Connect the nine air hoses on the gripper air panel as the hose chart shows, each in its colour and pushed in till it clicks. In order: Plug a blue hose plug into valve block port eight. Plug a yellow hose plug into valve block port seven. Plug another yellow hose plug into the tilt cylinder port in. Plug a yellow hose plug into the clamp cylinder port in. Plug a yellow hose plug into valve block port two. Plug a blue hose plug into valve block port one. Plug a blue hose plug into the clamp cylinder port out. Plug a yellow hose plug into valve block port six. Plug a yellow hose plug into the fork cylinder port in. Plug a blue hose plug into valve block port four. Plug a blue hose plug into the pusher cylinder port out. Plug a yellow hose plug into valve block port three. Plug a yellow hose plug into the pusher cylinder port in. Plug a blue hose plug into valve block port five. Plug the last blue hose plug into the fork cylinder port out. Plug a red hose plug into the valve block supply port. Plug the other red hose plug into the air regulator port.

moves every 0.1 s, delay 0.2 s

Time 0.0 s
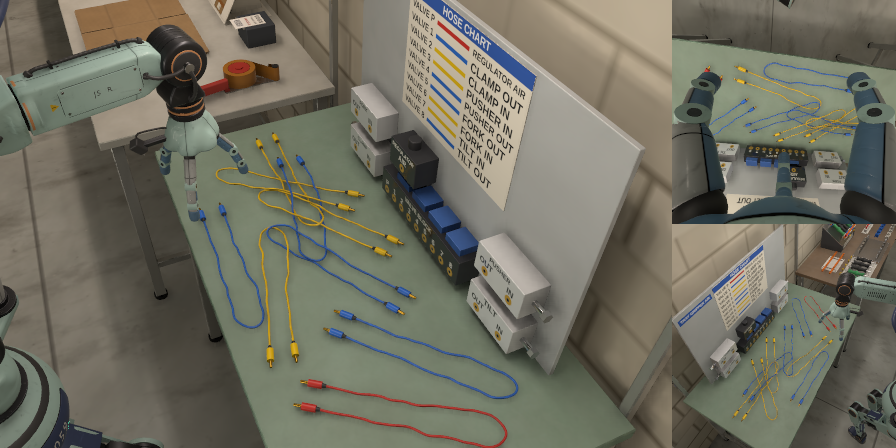C544 R437684476500600500500500600142t500418647i571541647m429541647e365632427

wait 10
B501502500
B505507500
B510513500
B515520500
B520526500
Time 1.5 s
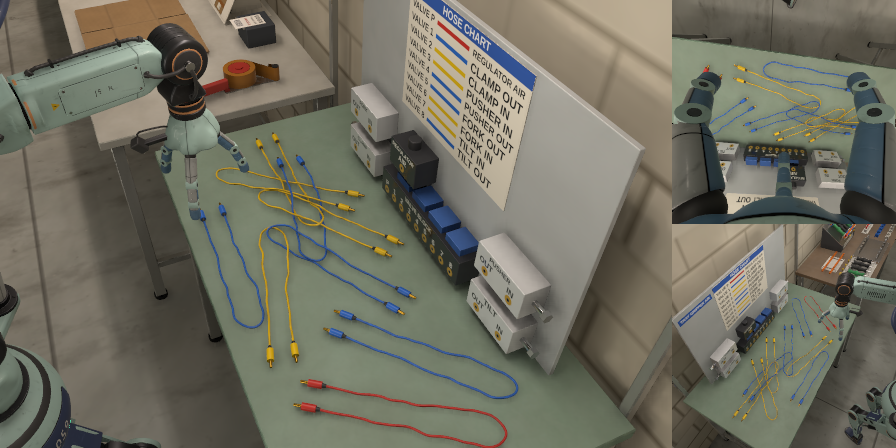C544 R438684477501600501500499600142t500418647i571541647m429541647e366632429

B523530501
B524532501
B525534500
B525534500
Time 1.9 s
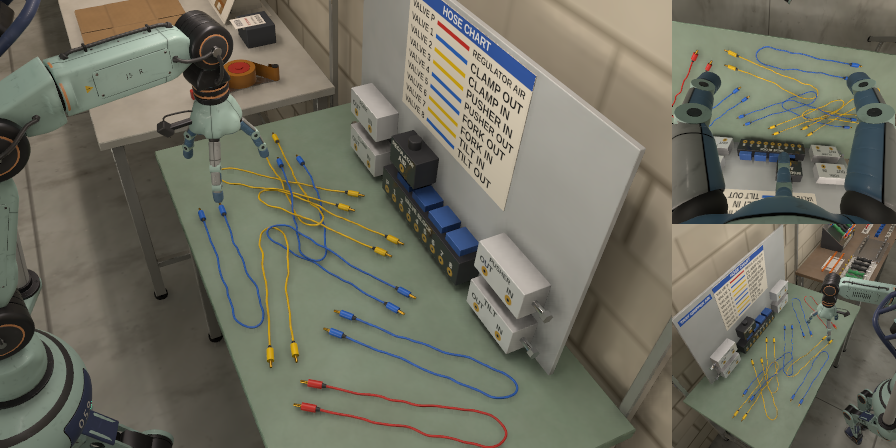C544 R447684490500600500500500600142t500418647i571541647m429541647e374632439

B525533500
B522529500
B519526501
B515520501
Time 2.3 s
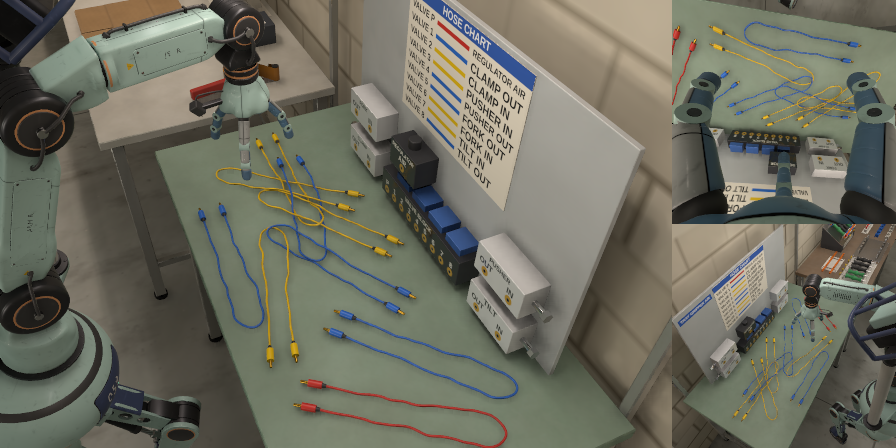C544 R456684503500600500500500600142t500418647i571541647m429541647e385632454

B511514500
B506507500
hold
hold
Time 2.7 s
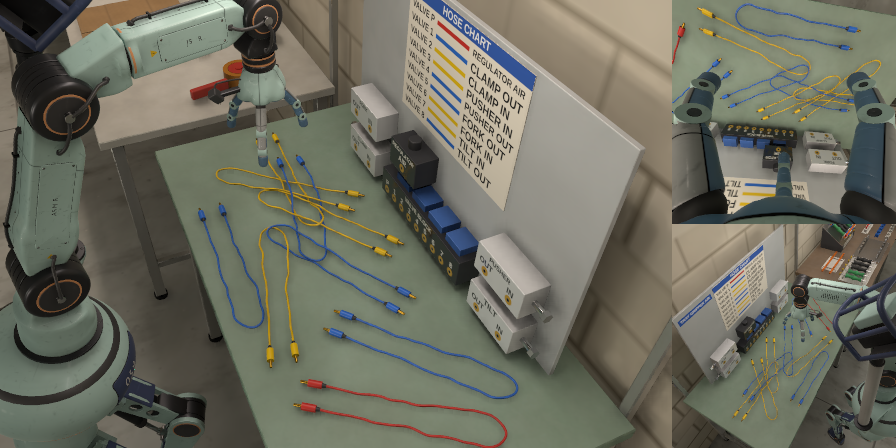C544 R464684513500600500499500600142t500418647i571541647m429541647e392632463

hold
hold
hold
R502502499501501500500t500512500i490494500m510494500
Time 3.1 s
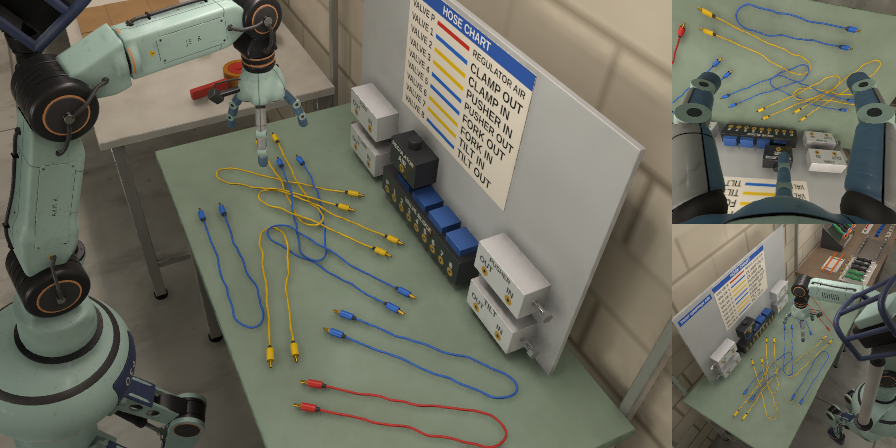C544 R463684512500600500499500600142t500418647i571541647m429541647e392632463

R505505498502503500500
R509508496506507500500t500511500i491495500m509495500
R512510495510511500500t500507499i491495499m509495499
R514512493513514500500t500506500i491495500m509495500
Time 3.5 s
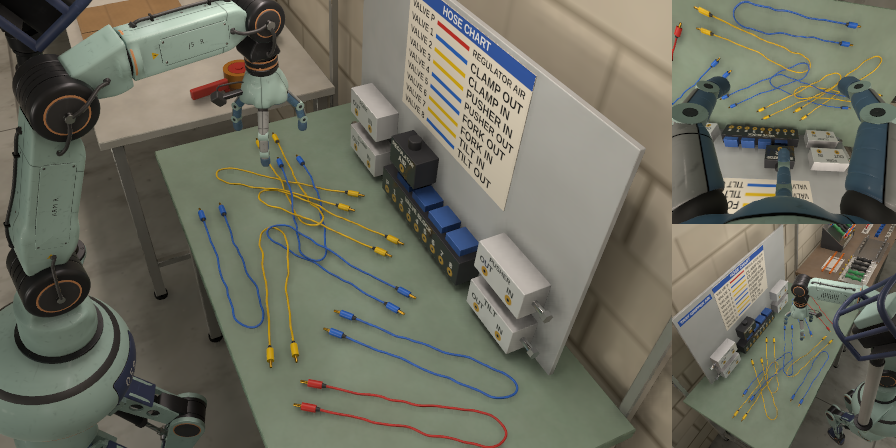C544 R465686512500600503503497600126t500429647i562535647m438535647e392632463

R515514493515517500500t500505500i491495500m509495500
R515515493516519500500t500506500i490494500m510494500
R514515493516520499500t500507500i490494500m510494500
R514515493516521499500t500508500i490494500m510494500
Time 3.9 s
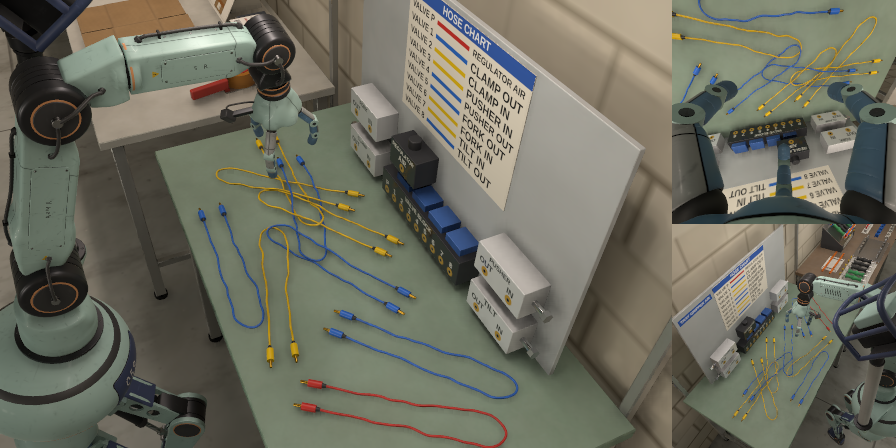C544 R471691510503597522525478594107t500436647i552530647m448530647e391631460

R514515493516521500500t500508500i490494499m510494499
R514515494515521500500t500508500i490494495m510494495
R514515494514522500500t500508500i490494491m510494491
R514514494513522500500t500508500i488494487m512493487
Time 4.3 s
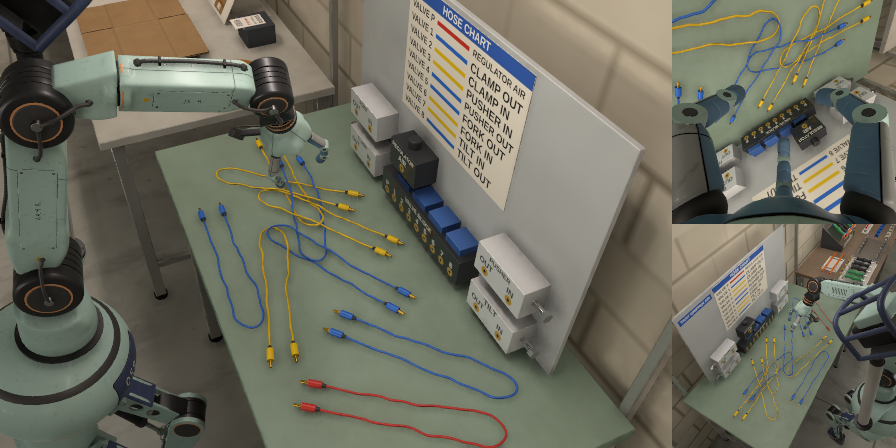C544 R478697508513589543552457574083t500445647i540523646m460523646e387630457

R514515494513522500500t500511495i490494490m510494490
R514516495513523500500t500512492i490495494m510495494
R514516495512523501500t500512489i491495498m509495498
R514516494512524501500t500512489i495497499m505497499
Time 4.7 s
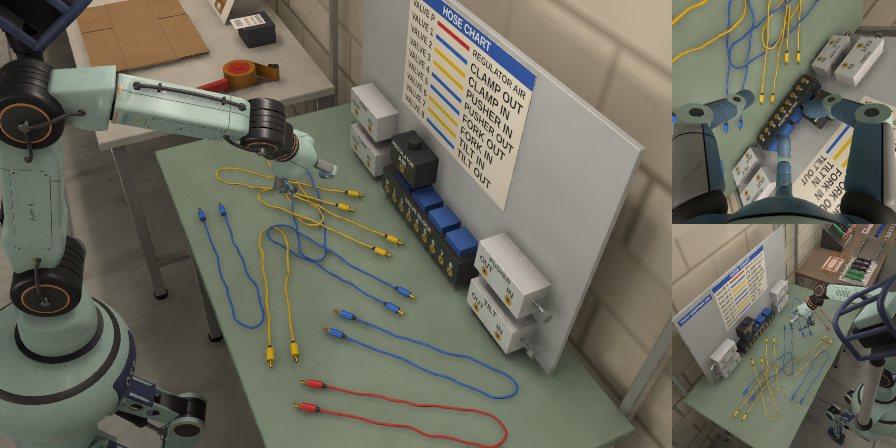C544 R485704506528580553572446543054t500457645i527515634m473515634e385630456

R514517494511524501500t500510493i495497500m505497500
R515518494510524501500t500508497i496497500m504497500
R515517495509524502500t500506499m504498500
R516518495509525502500t500505500
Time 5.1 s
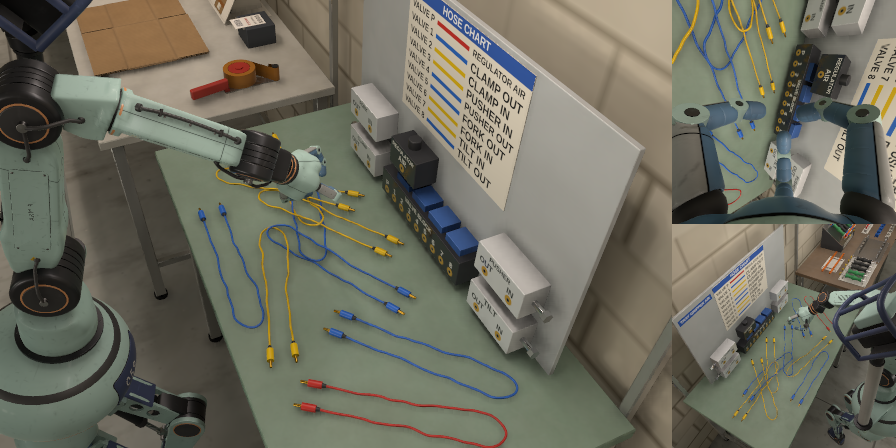C544 R492711503546571553582443505034t500471633i520511633m480511633e385630456

R516518495508524502500t500504500
R516519495507524503500t500503499i498499499m502499499
R517518496507525503500t500506497i493496495m507496495
R518519496506525503500t500502499i497499499m502499499
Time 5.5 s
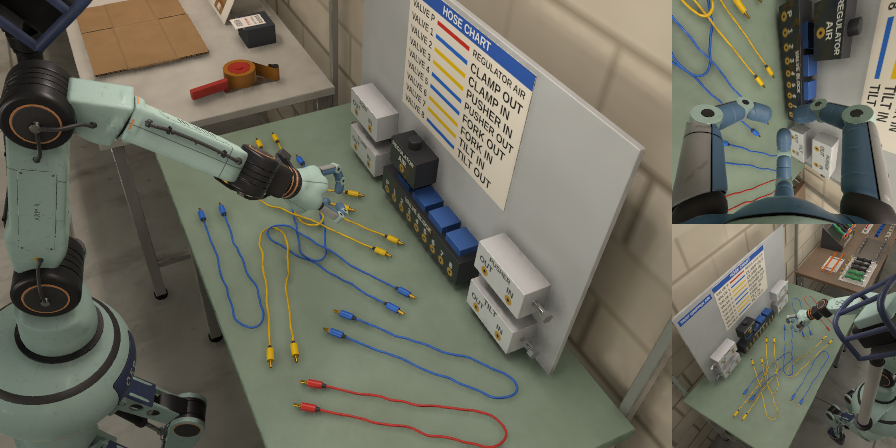C544 R498717501559567544580447472025t500477633i517509633m483510633e389631457

R518520495505525504500t500505498i493496496m507496496
R518520495504525504500t500500502i504502503m496502503
R519520495504526504500
R520521495503526504500i505503503
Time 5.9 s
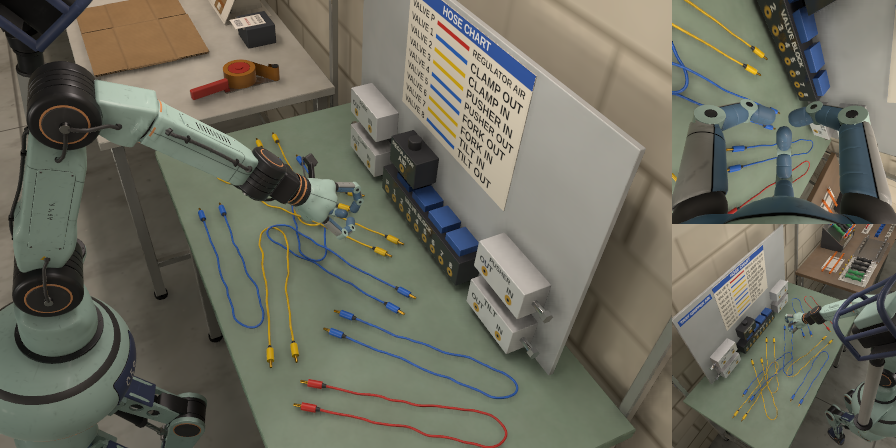C544 R507727498570568524564457436014t500482631i512507630m489507630e396633460

R521522495503526504500
R521522495502526505500
R520522495502526505500
R520524496502525504500
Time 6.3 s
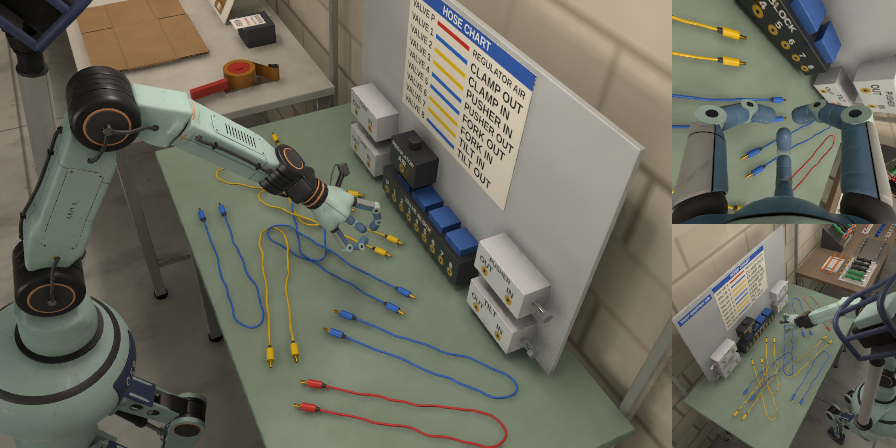C544 R516737494569572500537465414021t500481633i516509632m484509633e407639466

R521526495502524504500
R522528494502523504500
R521529493502521504500
R519529493502516503500
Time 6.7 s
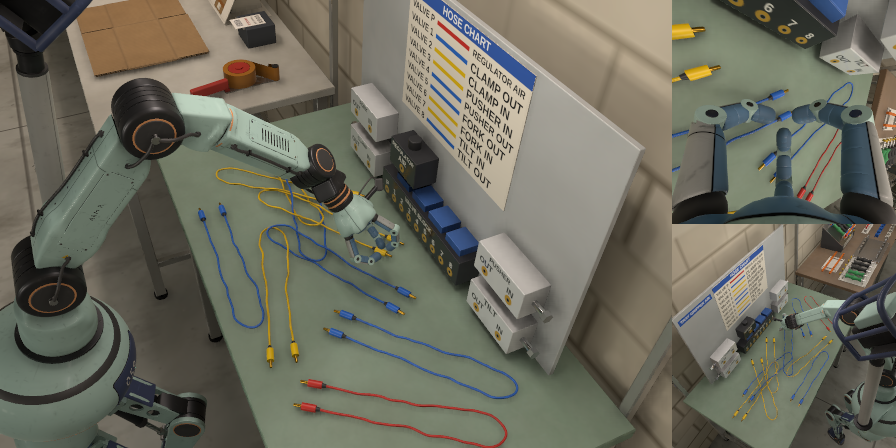C544 R525748492559578479505469405022t500481633i516509632m484509633e421649473

R516528494501511502500
R512523495500506501500
R508518496499503501500
R504512498
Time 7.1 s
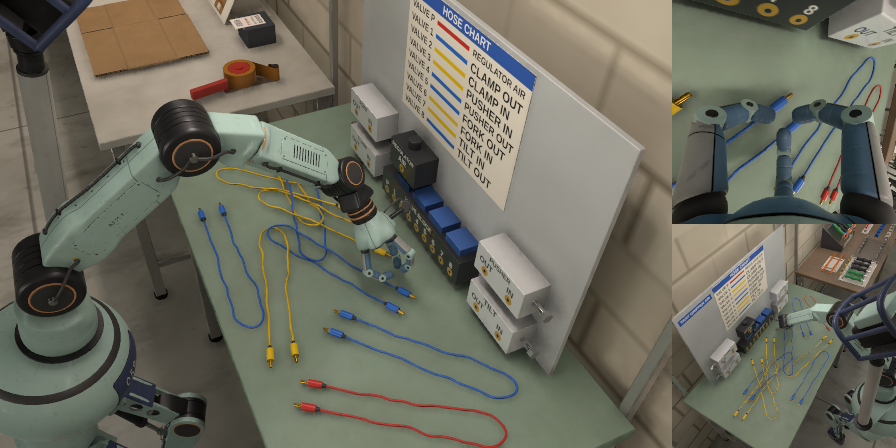C544 R532760489550581469487472405022t500481633i516509632m484509633e433662478

R502507499
hold
hold
R500500500
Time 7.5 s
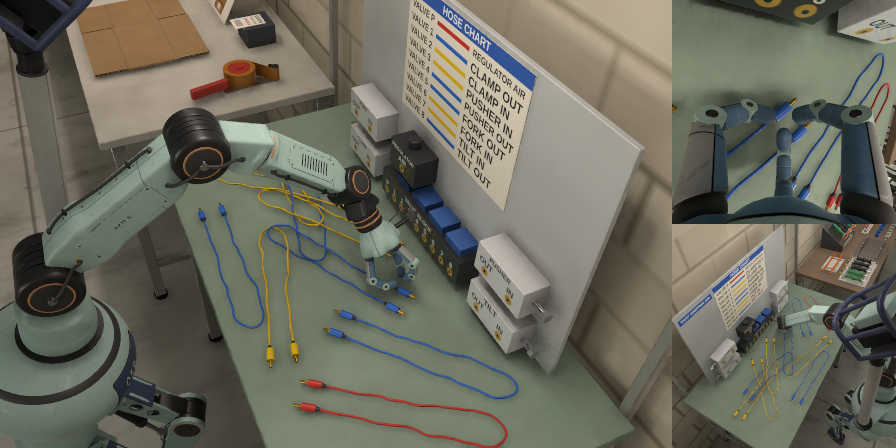C544 R534766488548581467484471406022t500481633i516509632m484509633e437667479

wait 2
R498501500
R496503499500501500500
R496503498500502500500
R498504499
R500505499
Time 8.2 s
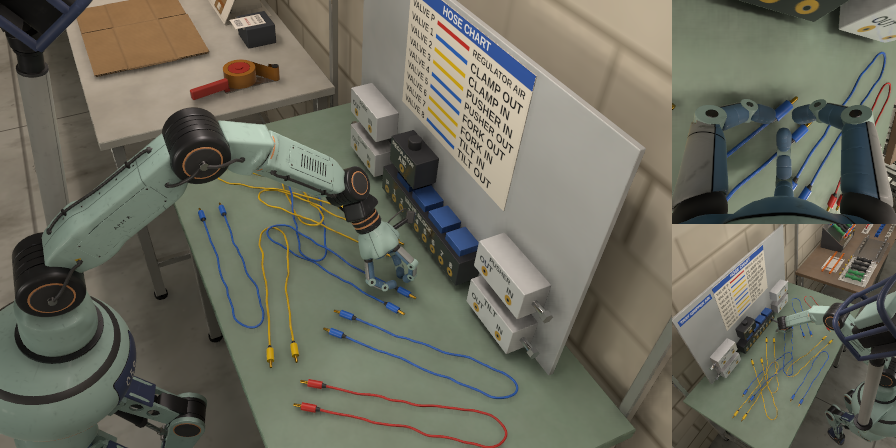C544 R533766487548581467484471406022t500481633i516509632m484509633e437667479

R501505499
R502505498
R502505499
R501506499
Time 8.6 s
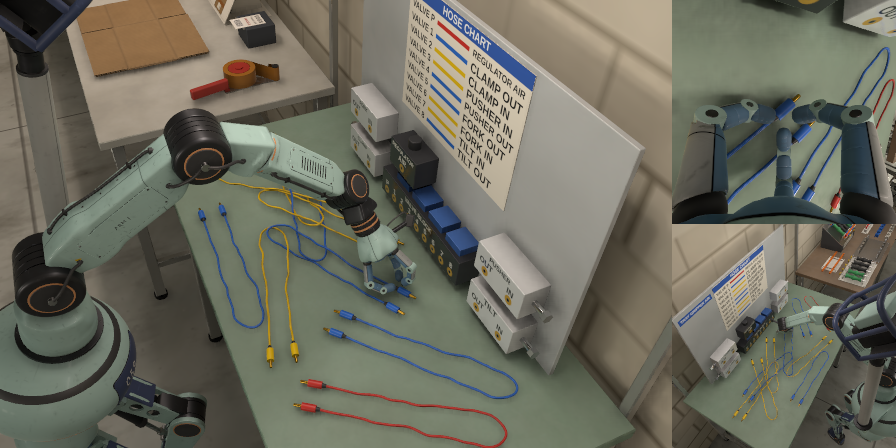C544 R533768487548581466483471406022t500481633i516509632m484509633e437668479

R500506499
R500506499
R501505500
R501505500
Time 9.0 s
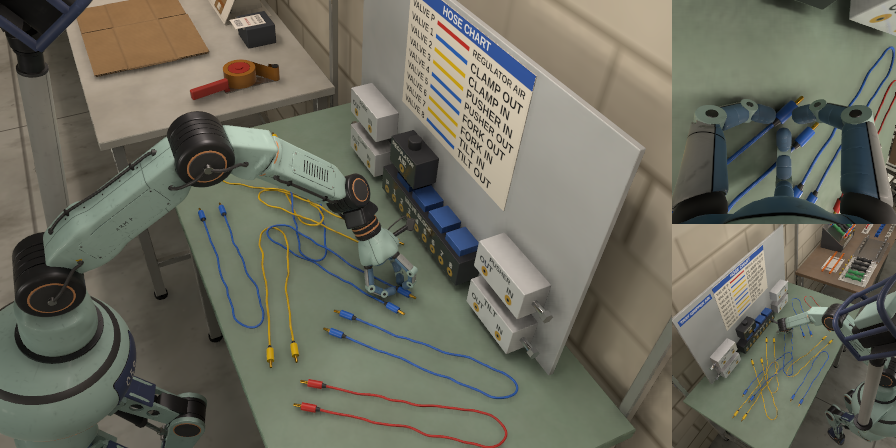C544 R533771486548581466483471406022t500481633i516509632m484509633e438669480

R500506500
R500500500
hold
Rt500499501
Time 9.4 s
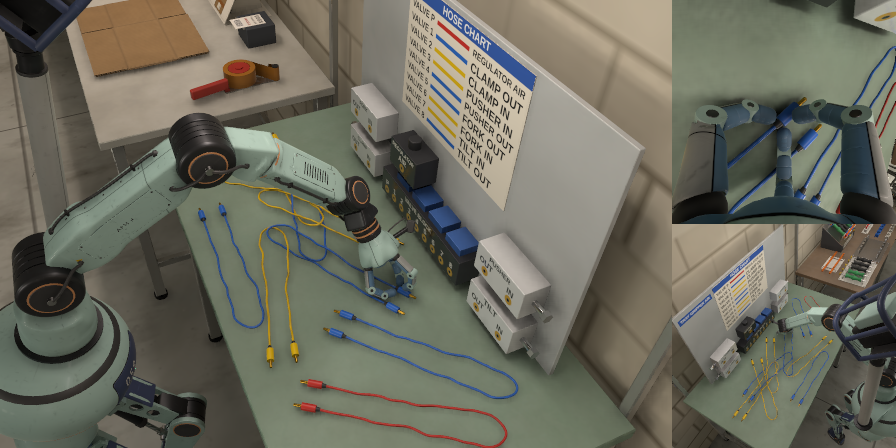C544 R533772486548581466483471406021t500482632i516509632m484509633e439670480

hold
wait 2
R499501499t500505500i496498500m504498500
R499502499
Rt500505500i496498500m504498500
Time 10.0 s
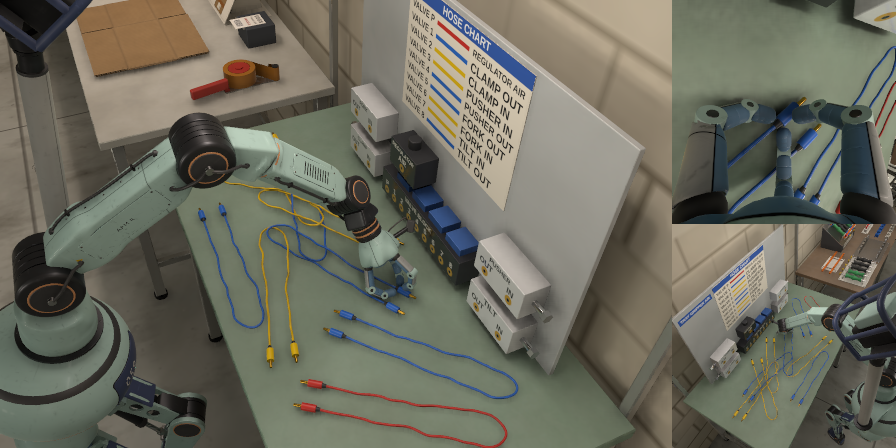C544 R533772486548581466483471406022t500481633i516509632m484509633e439670480

R501502500t500504500i496497500m505497500
Rt500499500i500499500
Rm505497500
Rt500502498i497498498m503498497
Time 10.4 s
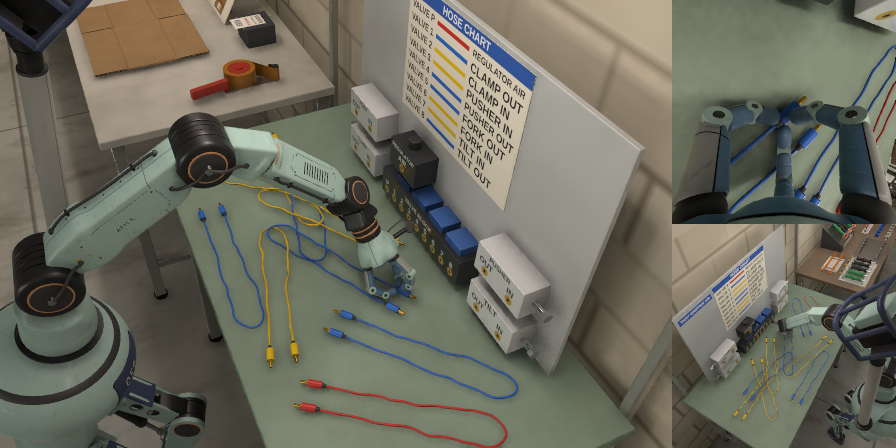C544 R533772486548581466483471406013t500486633i513508633m488507633e439670480

Rt500504498i494497497m504498496
hold
Rt500504498
hold
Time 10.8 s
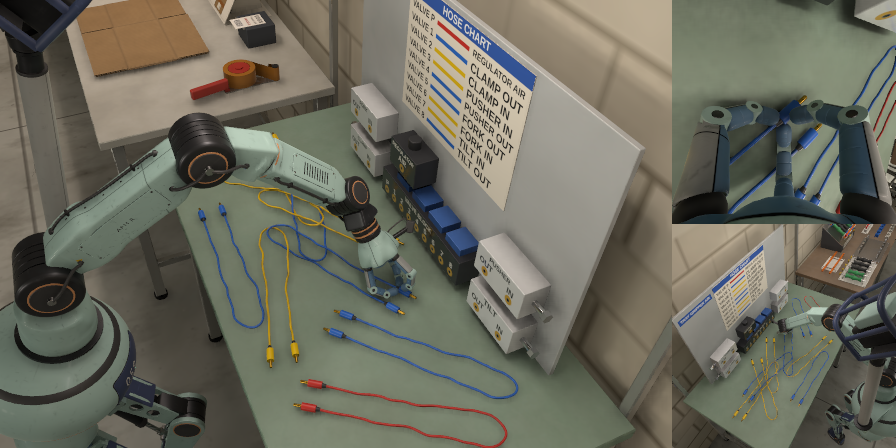C544 R533772486548581466483471406012t500486633i513507632m489506633e439670480

Ri497498499
hold
hold
Rm504497497
Ri498499500
Rt500504497
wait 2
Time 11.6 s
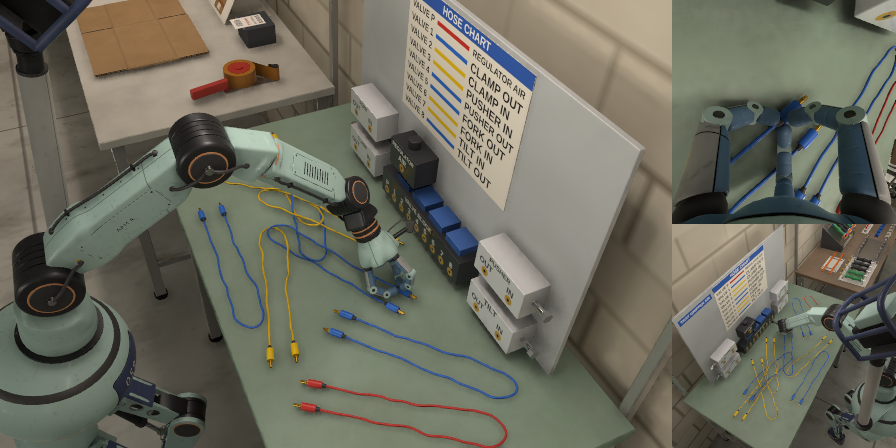C544 R533772486548581466483471406010t500486633i512507631m490506632e439670480

hold
hold
hold
hold
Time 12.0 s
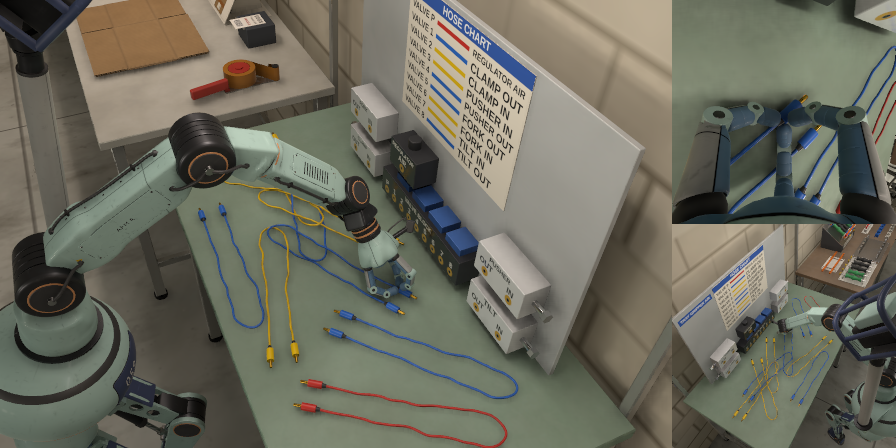C544 R533772486548581466483471406010t500487632i512507631m490506632e439670480

hold
R500500499
R500498499498500497500
R500495500495500494500
R500492501493500490500t500504498i498499500m504496497
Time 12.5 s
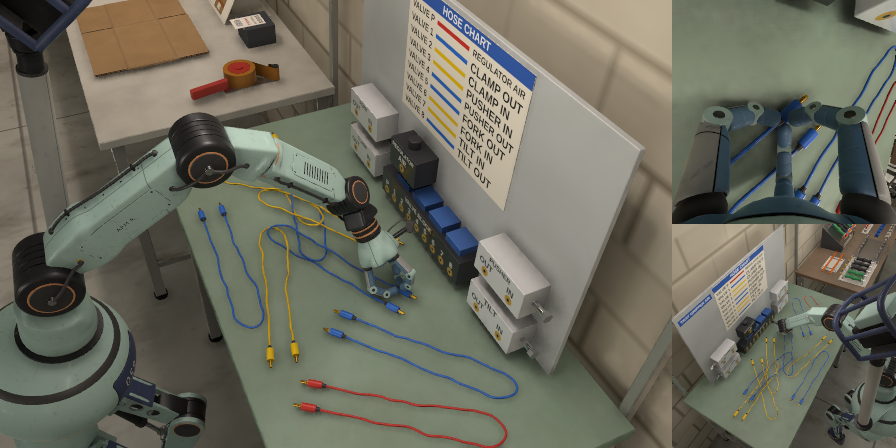C544 R533772486548581466483471406009t500487632i512507631m490506632e439670480

R500489501492500488500t500504498i497499500
R499484500495500491500i497498499m505495496
R499479499499498495500t500504498i494497496m506496496
R498475497502494499500t500505498
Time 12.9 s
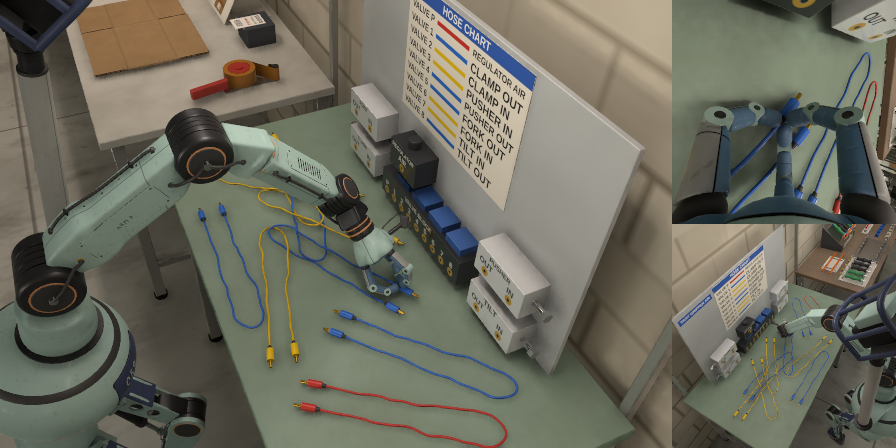C544 R533769486558571459479465409007t500488631i510506632m491506632e437669482

R496473495504490501500
R495476493505484502500i496497497m507496495
R495480492505479503500t500505497m507495495
R496486492506476503500t500506496i497498498m508494494
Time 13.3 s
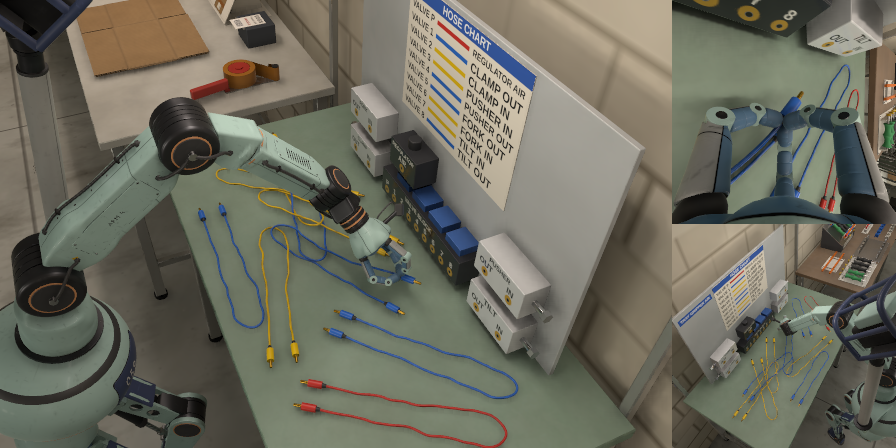C544 R533758485564569466485467407003t500489632i506504629m492506632e432660478

R498491492506475502500i496498498m509493493
R500497493506475501500t500507496i495497498
R502502495506476501500
R507508497506477500500
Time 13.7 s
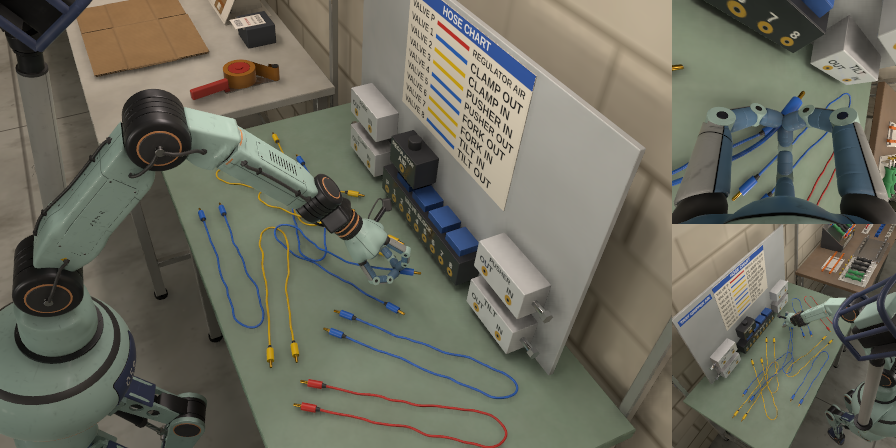C544 R531751483569572494518474405002t500490632i506503628m492506632e424650467

R511512498506479499500
R516514500505481497500t500508495i495497497m510493492
R521520503504485497500
R524523506503489498500
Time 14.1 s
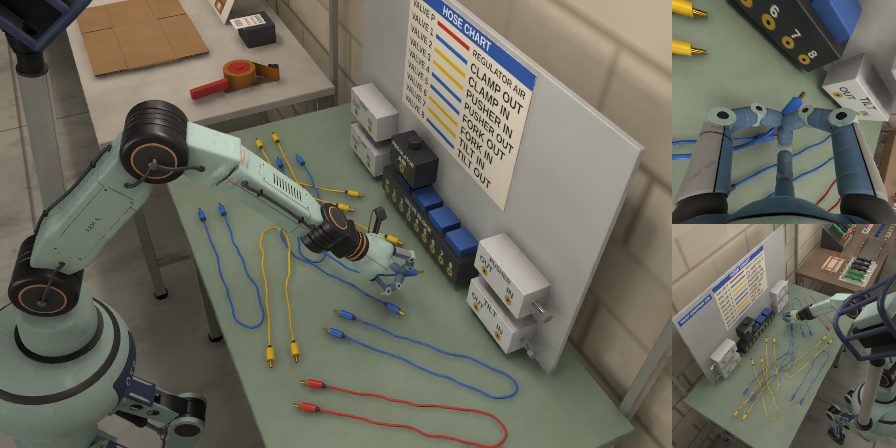C544 R534754482566572522549481415002t500490632i505503629m492506633e427652460

R521519507502494498500
R516513506
R511508504
R507505502t500506496i497498499m508494494
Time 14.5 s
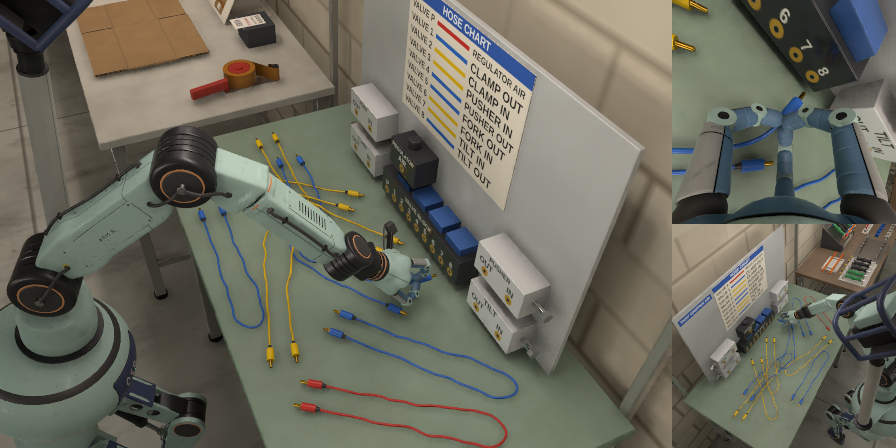C544 R542762485563569537563483424002t500490633i505503629m492506633e437662458

hold
hold
hold
hold
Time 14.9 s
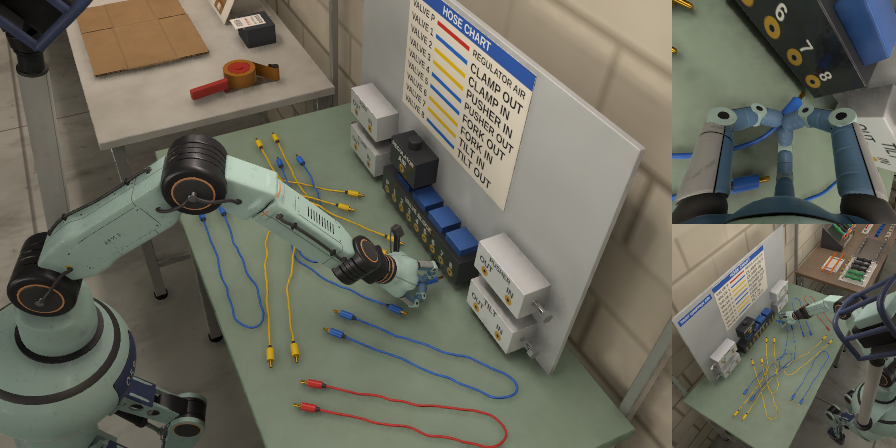C544 R546765486563568537563483424002t500490633i505503629m492506633e440666459

R501499501
R502498502500499499500m507494495
R502496502t500505497i498499499
R502496502500499500500
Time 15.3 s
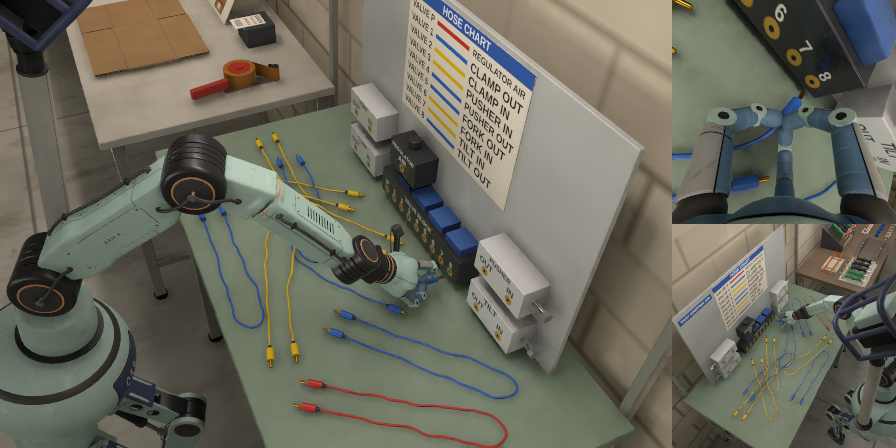C544 R546765486564568537562483424002t500490633i505503630m492506633e440666459

R502495503500498500500
R502496503
R503495502501499500500
R503495502501499500500
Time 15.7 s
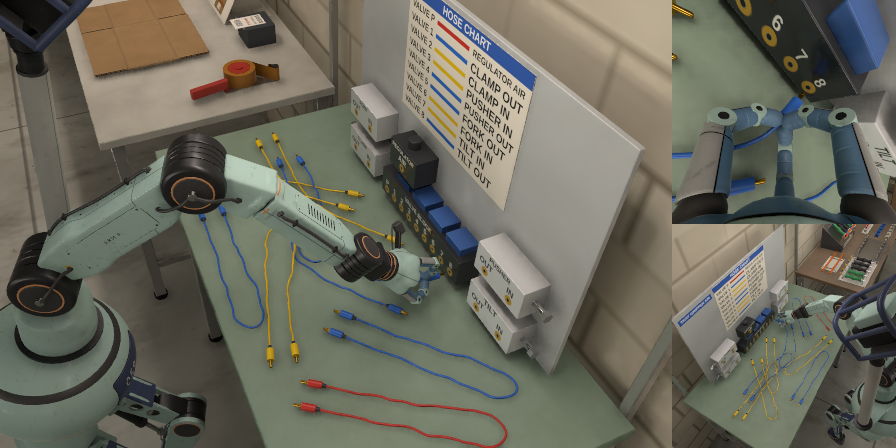C544 R547763487563568538564482425002t500490633i505503630m492506634e440666459

R503498502
R503501501
R503503500
R503504499
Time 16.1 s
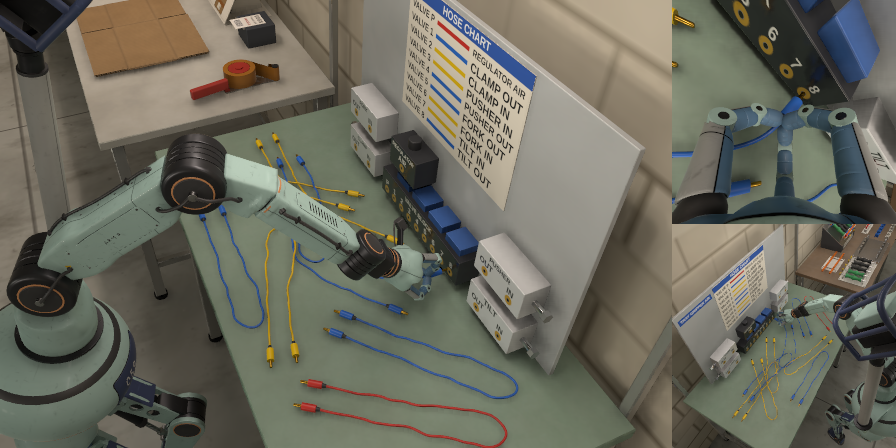C544 R548761488563567539565483426002t500490633i505503630m492506634e440666459

R504504499
R504504499
R504502500
R504501502500500499500
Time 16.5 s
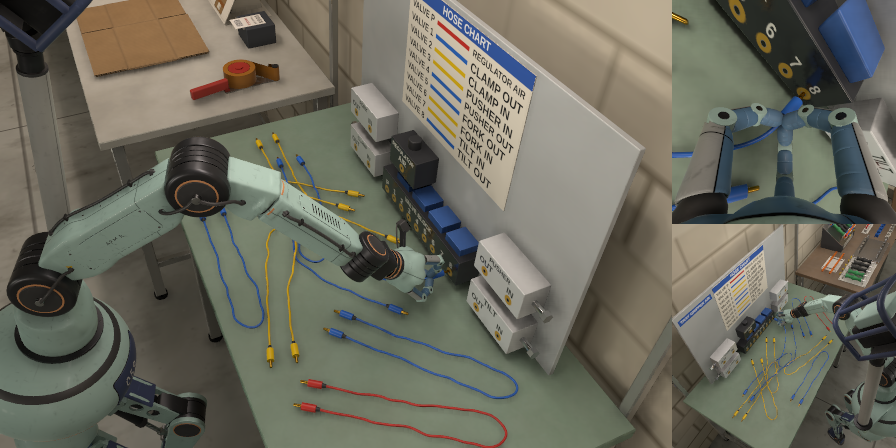C544 R549763488563567539565483426002t500490633i505503630m492506634e441668459

R504500502t500506496i497498499m508494494
R501501500500500500500t500507496i496498498m509494493
hold
hold
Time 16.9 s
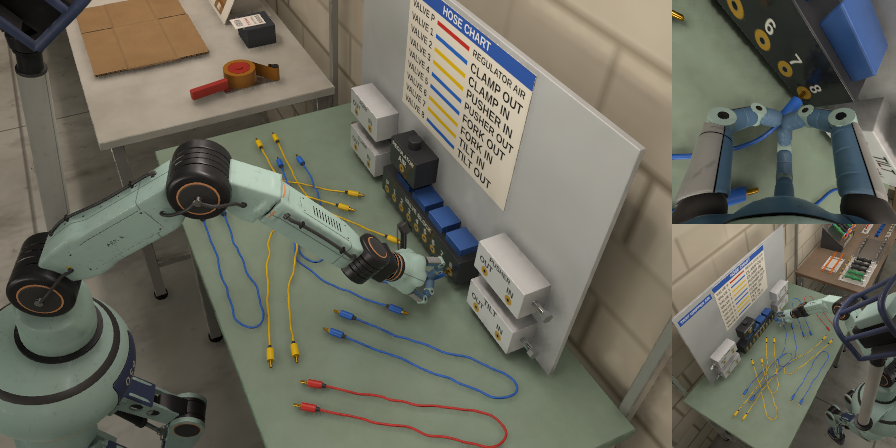C544 R550763488563567539565482426002t500490633i505503629m491506634e442668459

hold
hold
hold
hold
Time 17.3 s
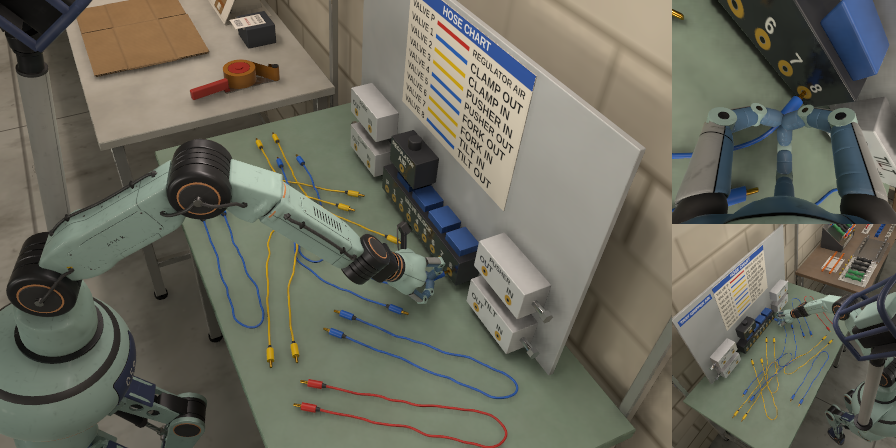C544 R550764488563567539565483426002t500490633i505503630m491506634e442668459

R500500500
R499500500t500508494i494497496m511493491
R497501499t500509494
R495500498t500506495i497498498m509494493
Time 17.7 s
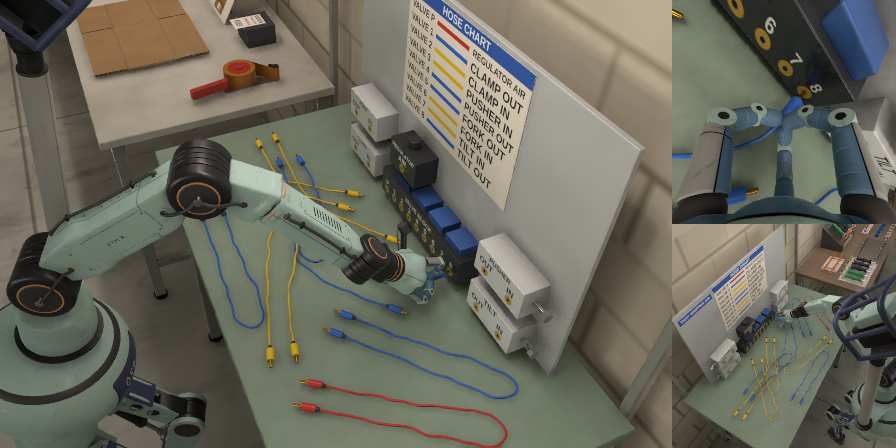C544 R549764488563567539565483426002t500490633i505503630m492506634e442668459

R494499498t500506496
R494498498
R496499498
R497500499
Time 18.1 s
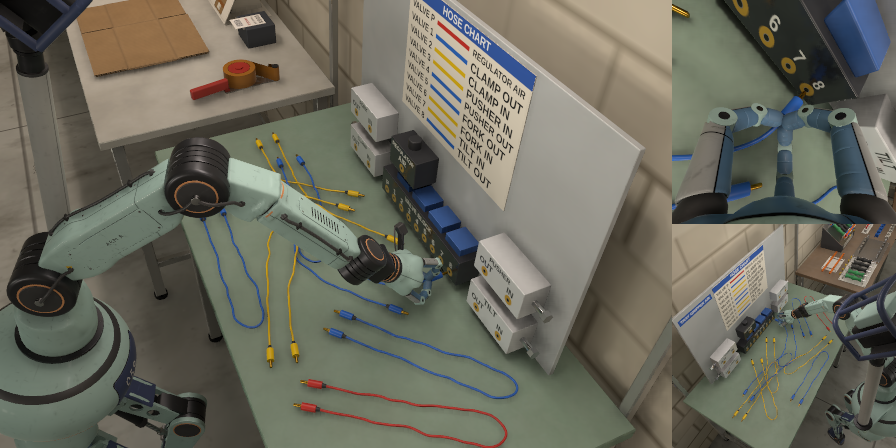C544 R548764487563567539565482426001t500490633i505503630m492506634e441667458

hold
hold
hold
R501499500
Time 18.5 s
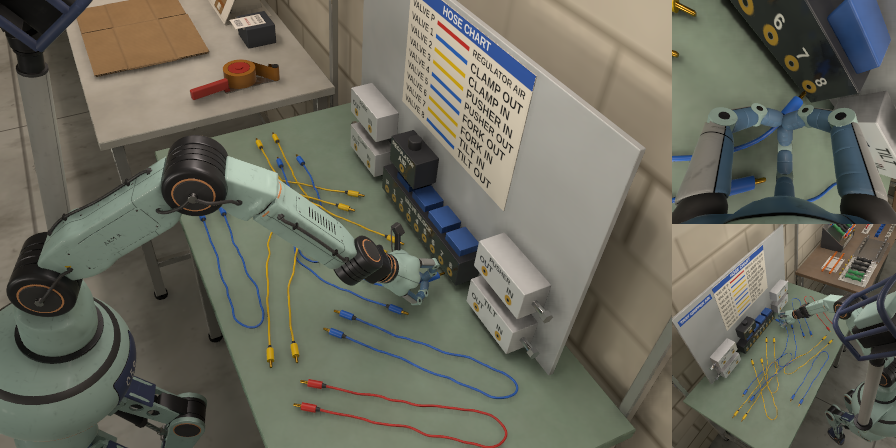C544 R546763487563567539565483426001t500490633i505503630m492506634e440666458

R502497502500499500500i497498499m508494494
R502496503
R502496503500499500500i498499499m507494494
R503497502
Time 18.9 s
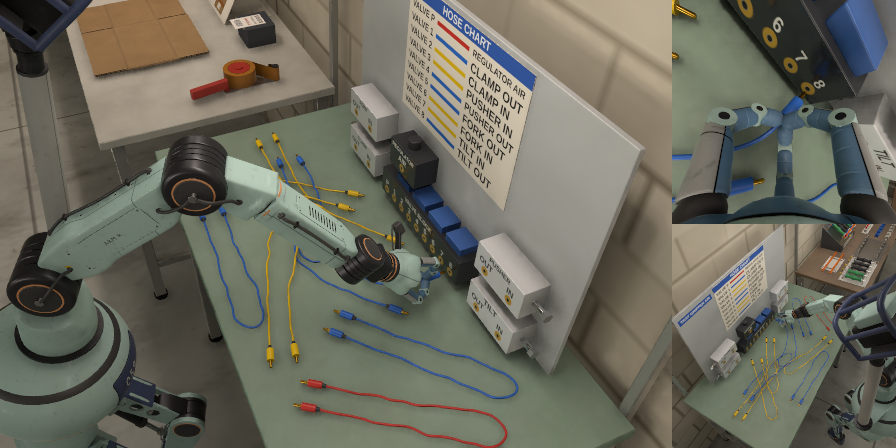C544 R547763487563567540565483426002t500490633i505503630m492506634e440666458

R503500501
R503503501
R504504500
R504504499
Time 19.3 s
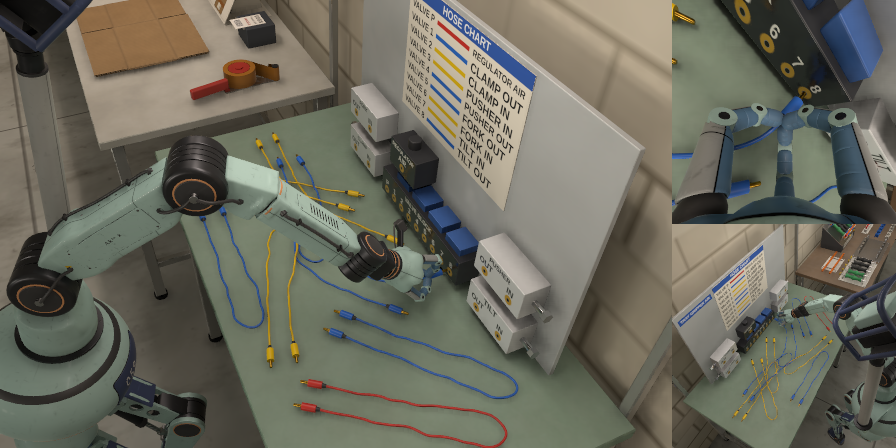C544 R548762488562567540566482427002t500490633i505503630m492506634e440666458

R503504499
R503502500
R503500501500500499500
R503499501
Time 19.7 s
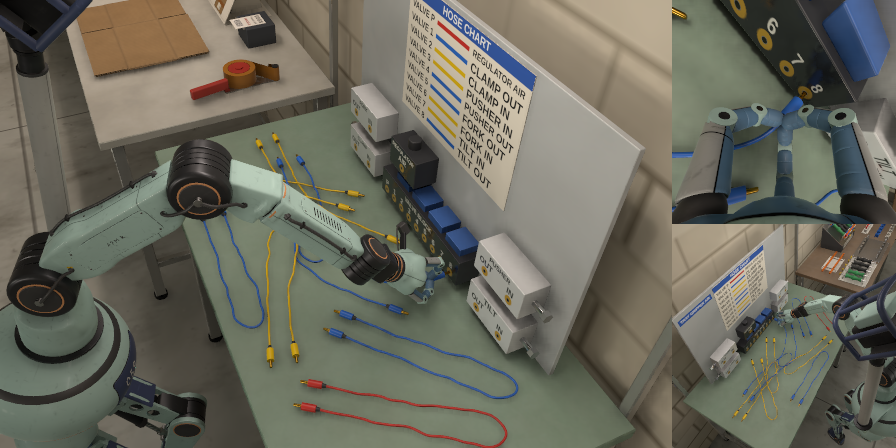C544 R549764488562567540566483427002t500490633i505503630m492506634e442668458

R503499502
hold
R502499501i497498498m508494494
Rt500507496i496498498m509494493
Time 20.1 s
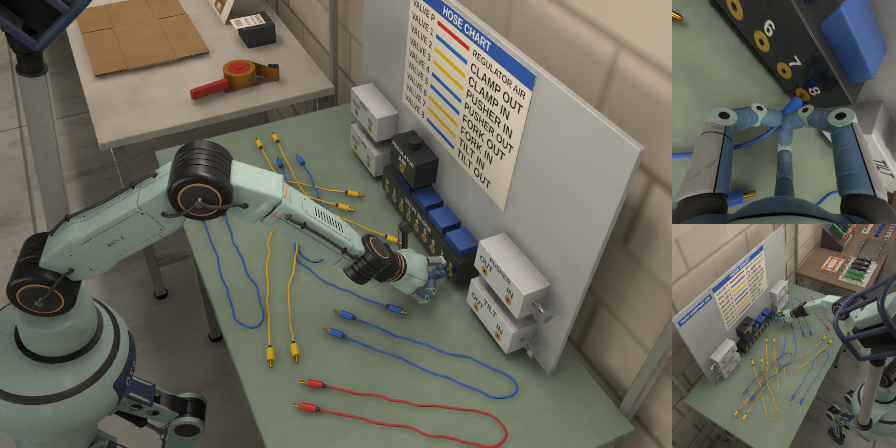C544 R550763488563567540566482427002t500490633i505503630m492506634e442669459

Rt500507495
hold
R503500502t500509493i493496495m512492490
R505499503500500499500
R507499504m513492490
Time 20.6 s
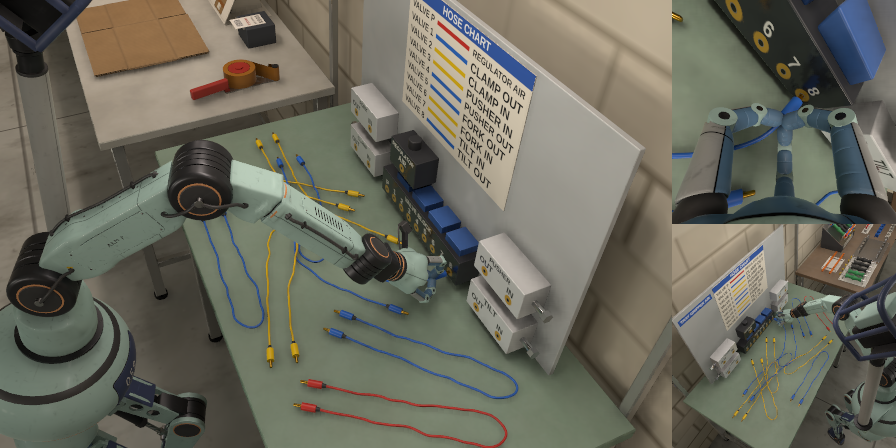C544 R550763488563567540566482427002t500490633i505503630m492506634e442669459

R507500504
R508499504501500499500
R509499504
R510500505
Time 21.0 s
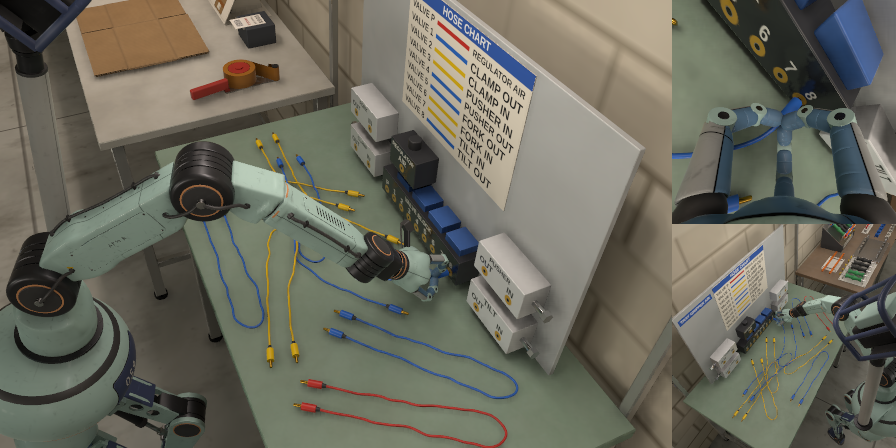C544 R552763489563566540566482427001t500490633i505503629m491506634e443670459

R510500505
R508500505
hold
R507499505
